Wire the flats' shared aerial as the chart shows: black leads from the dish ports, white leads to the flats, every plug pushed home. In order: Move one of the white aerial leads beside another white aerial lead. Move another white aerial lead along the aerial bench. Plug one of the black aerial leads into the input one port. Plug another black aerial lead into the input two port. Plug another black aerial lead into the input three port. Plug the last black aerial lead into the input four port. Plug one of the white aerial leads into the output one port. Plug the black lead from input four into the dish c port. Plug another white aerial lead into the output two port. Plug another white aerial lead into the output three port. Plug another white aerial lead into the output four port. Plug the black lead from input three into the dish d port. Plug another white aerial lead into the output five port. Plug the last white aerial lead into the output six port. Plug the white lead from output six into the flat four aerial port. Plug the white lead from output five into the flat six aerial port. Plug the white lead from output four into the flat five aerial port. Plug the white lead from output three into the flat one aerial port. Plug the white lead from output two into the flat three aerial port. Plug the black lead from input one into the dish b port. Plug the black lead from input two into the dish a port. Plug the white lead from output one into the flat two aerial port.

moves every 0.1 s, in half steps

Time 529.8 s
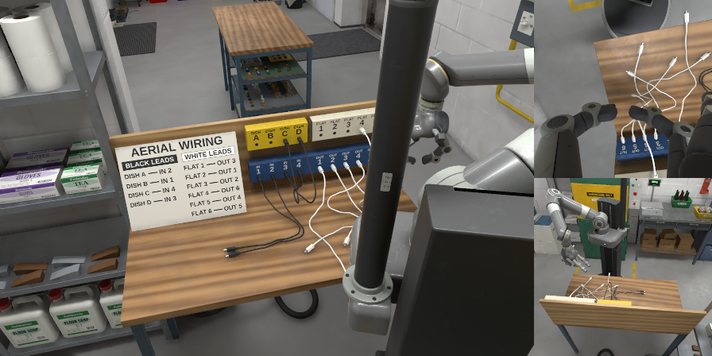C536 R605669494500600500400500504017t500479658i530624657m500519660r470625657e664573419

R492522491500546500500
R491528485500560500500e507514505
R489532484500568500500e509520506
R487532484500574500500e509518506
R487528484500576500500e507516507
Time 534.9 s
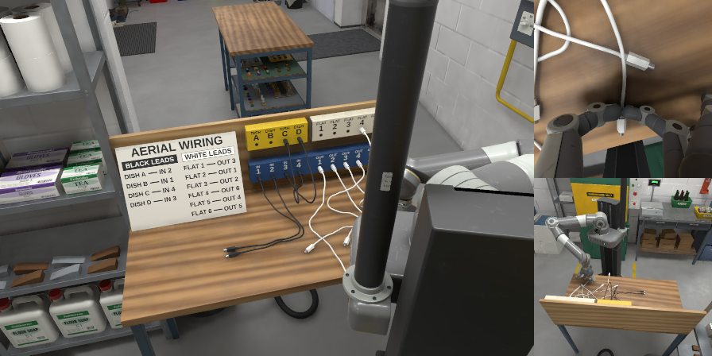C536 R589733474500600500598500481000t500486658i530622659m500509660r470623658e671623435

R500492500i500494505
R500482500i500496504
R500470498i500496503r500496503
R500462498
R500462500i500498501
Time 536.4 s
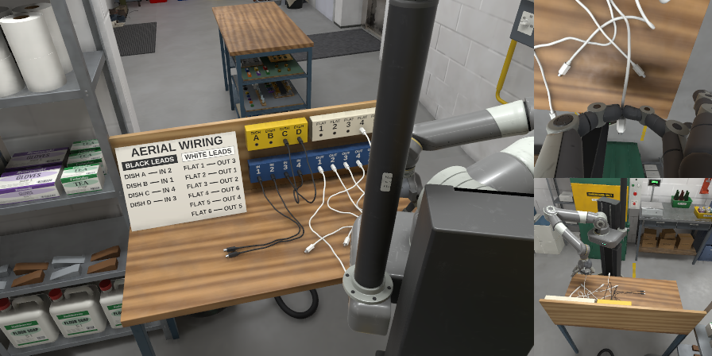C536 R590705477506600502593494535000t500486658i530616664m500509660r470616664e668599436

R501422516503426493500e480416483
R504424518503426493500e483426477
R505432524503426493500e485438474
R506442531505426493500e488448472
R508452539507426495500e494460469
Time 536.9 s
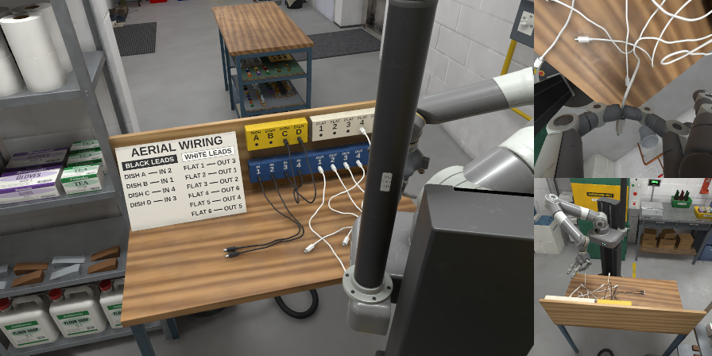C536 R591686484508599512546486588000t500486658i530616664m500509660r470616664e663579429

R511460545507428496500e500474469
R513472555507428496500e506488476
R514482560508426498500e508500480
R515486564510426500500e515512481
R515486564511428502500i500499501m500493496e515514485
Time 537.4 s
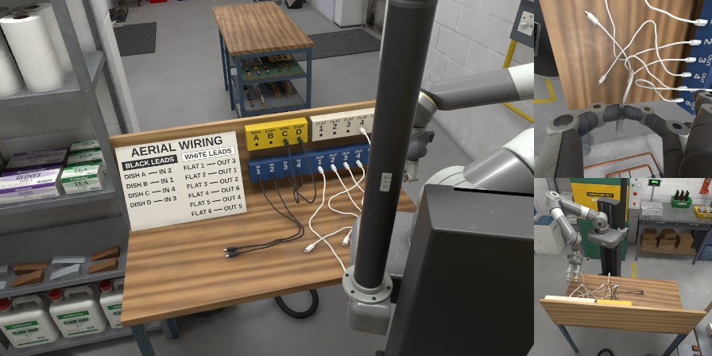C536 R595679500498597522478478595000t500486658i530616664m500509660r470616664e664576423

R514488560511432502500m500493497r500498501e504500489
R514490558509434502500m500494497r500499501e505506495
R513490556509438504500e515528501
R513490555507440507500i500501499r500501499e520542506
R515492554507442505500e515546515
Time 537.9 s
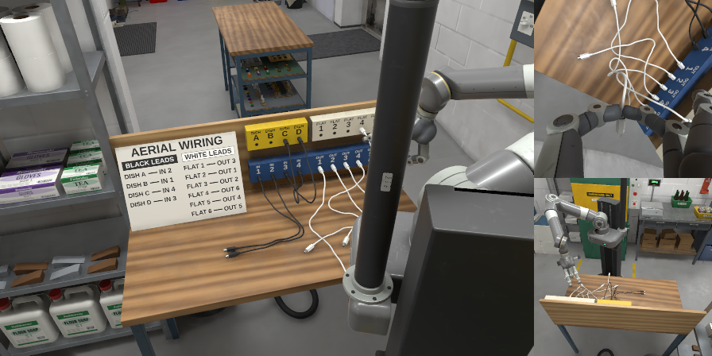C536 R598677516479595522428470563000t500486658i530615665m500509661r470615665e667582423

R512492553507442505500e511546522
R510490551505444507500e506544529
R512490553504446507500e498542541
R512490553504444507500e490540551
R511492555504444507500e481532557
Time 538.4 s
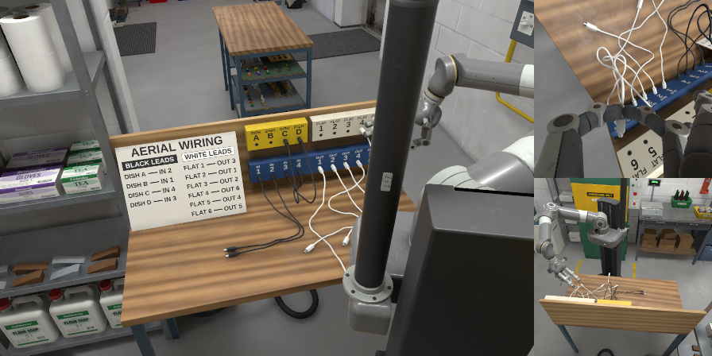C536 R602674531463592510409462515000t500486658i530616664m500509661r470615664e668594433

R512488559503444505500e467524570
R512484561501446506500e454518578
R510482561501456506500e450512575
R508484562500474502500e450506565
R507498554500488500500
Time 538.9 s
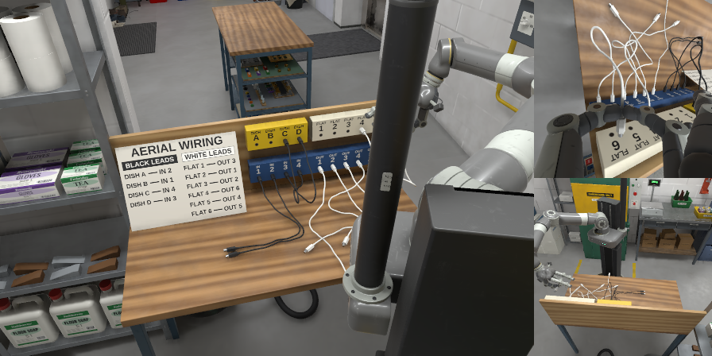C536 R604670547457590495412457480000t500486658i530616664m500509661r470615664e656599453

R501524536
R498540523
R499540515
R500528508
R499512504
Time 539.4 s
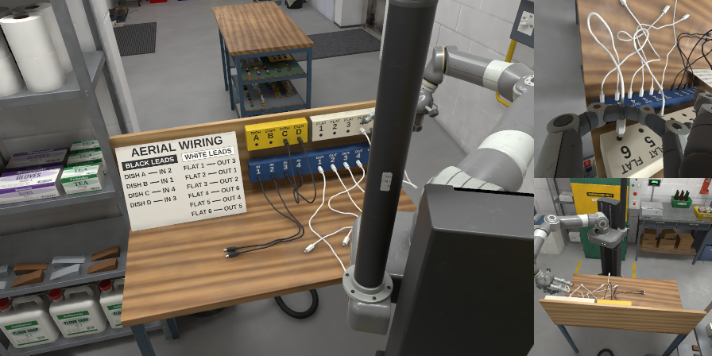C536 R604678552457590495412457479000t500486658i530616664m500509661r470615664e651604459

hold
hold
hold
hold
hold
R501500506491492498500
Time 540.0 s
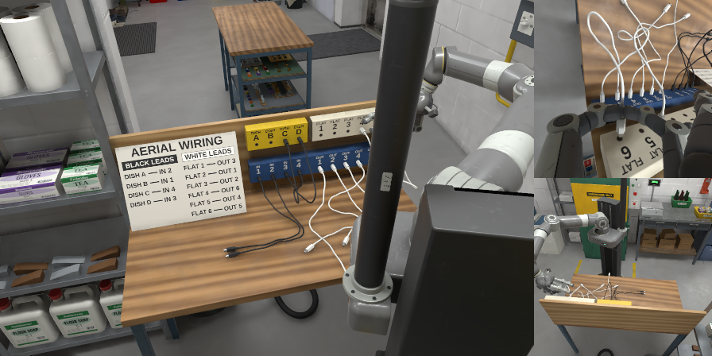C536 R605679552458590494412458479000t500486658i530616664m500509661r470615664e651604459

R502500512483488495500
R497500515487492496500
R496498513
R498498509
R496502509
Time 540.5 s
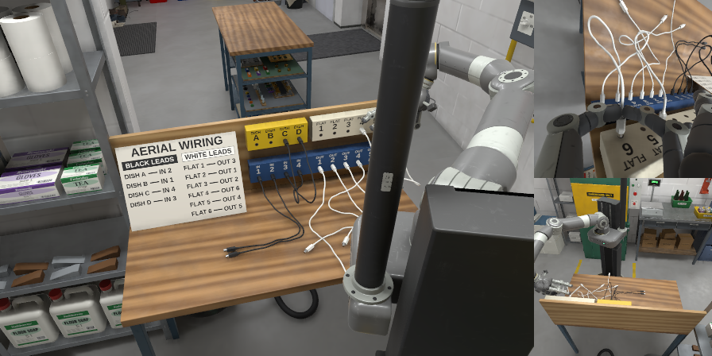C536 R604678555460590485412457477000t500486658i530616664m500509661r470615664e642604468

R494502511504498499500
R496496511506496501500
R498494511509496502500
R494498513
R495500515502498502500
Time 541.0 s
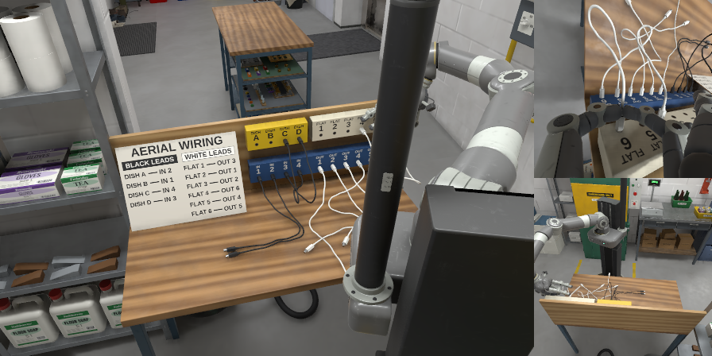C536 R603678558459591489413458473000t500486658i530616664m500509660r470615664e641605468

R495500515
R495498515
R493498518t500505497i500498501m500493496r500499501
R493500514i500498502m500492496r500498502
Rt500506497i500497502m500491495r500497502
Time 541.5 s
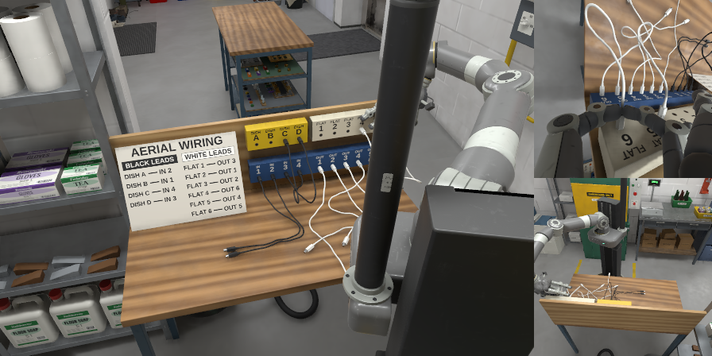C536 R603678559459590488414457473000t500486658i530615665m500509661r470615665e639606470

Ri500497502r500497502
Rt500507496i500496502m500490494r500497502
R495500505i500497502m500489494r500497502
R496500501t500508495m500488493r500497502
R498500498i500498502r500497502e505504497
R497500496t500509495i500497502m500487492r500497502e505506497
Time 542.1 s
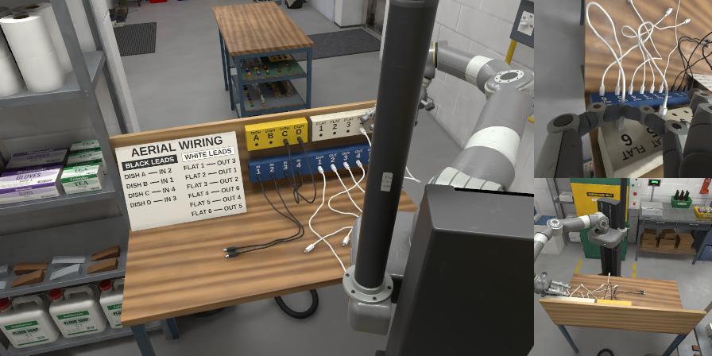C536 R603678559459591489414458473000t500486658i530610668m500509660r470610668e640606469

hold
Rt500510494i500496502m500485491r500497502
Ri500497502r500496502
Rt500511494i500497502m500484490r500496502
hold
Rt500507495i500504498m500490493r500504498
Rt500499498i500514491m500502497r500513492
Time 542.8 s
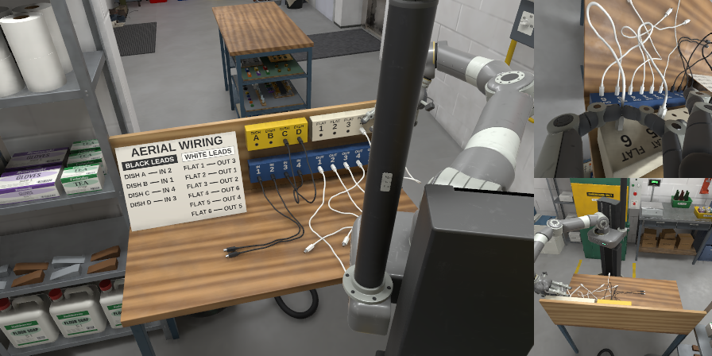C536 R603678559459591489414458473000t500486658i530607670m500508660r470606670e640606469

Rt500493500i500517488m500510499r500516489
Rt500492500i500514489m500511500r500515488
Rt500492501i500509492r500510492
Rt500496500
Rt500499500
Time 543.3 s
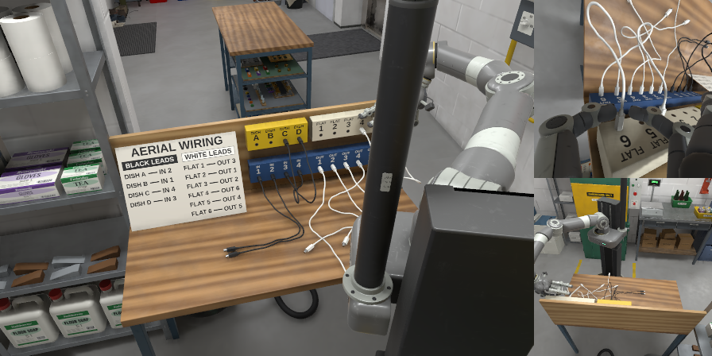C536 R603678559459591489414458472017t500478658i530624657m500519660r470624657e641606469

R502496500
R508482500
R514468499500502500500
R514464489502510498500
R510470478501520494500
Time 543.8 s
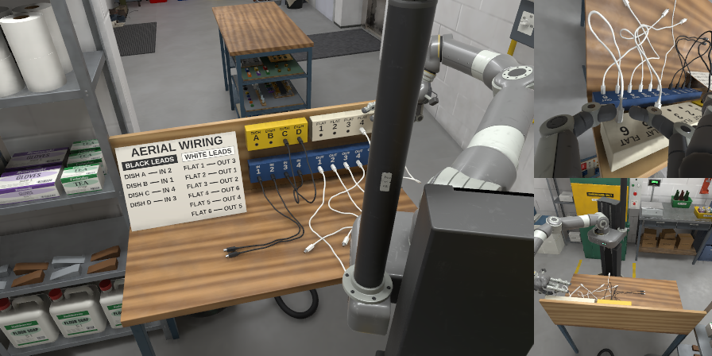C536 R606672558460591492412459477018t500478658i530625657m500519660r470625657e643602466

R505480464500532492500
R497492454502542489500
R491494447502548489500e544430426
R488494441500554488500e515398432
R488496439495558487500e496396438
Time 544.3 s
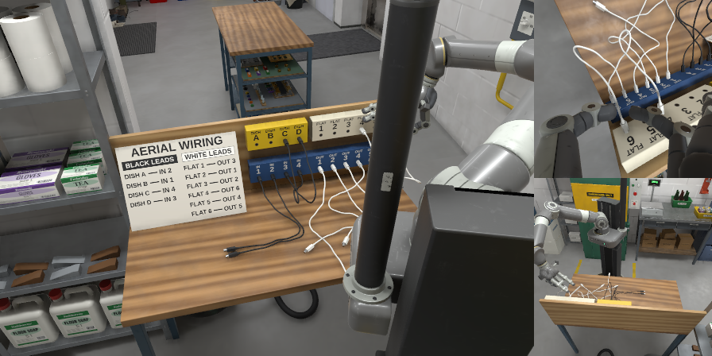C536 R604670544471595508406470519018t500478658i530625657m500519660r470625657e653584449

R488498441496560489500e489414447
R491498443494560489500
R489498443492564489500
R485498444492566489500
R483498444490570492500e455438478
